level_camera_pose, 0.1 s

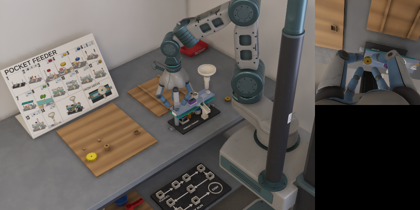R -7 1025 1296, 0 100 0, 100 0 7, 40, tips 0 -30 157, 29 0 157, 0 30 157, -29 0 158. Base. Camera 1148, -5 62 78, 100 8 0
R498756574500600500600500507040t500500500i500500500m500500500r500500500 B500500500

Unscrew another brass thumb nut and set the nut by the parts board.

R498759574500600500600500507040i499500500
